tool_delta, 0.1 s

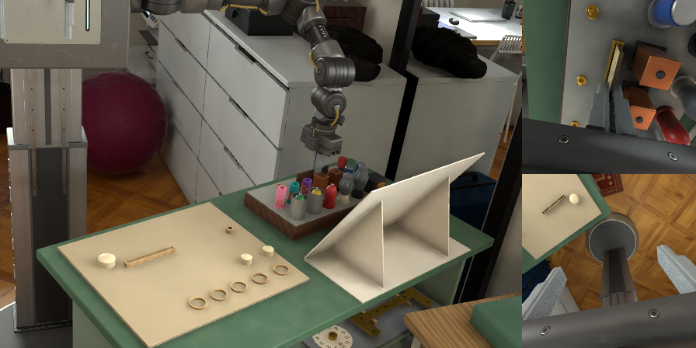R -385 416 1298, 0 100 0, -94 0 -34, 110. L 253 836 1673, 0 100 0, 65 0 -76, 3. Base. Camera 925, 6 46 89, 99 -12 0

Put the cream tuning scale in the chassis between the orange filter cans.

L500500502500500500497 B500500500
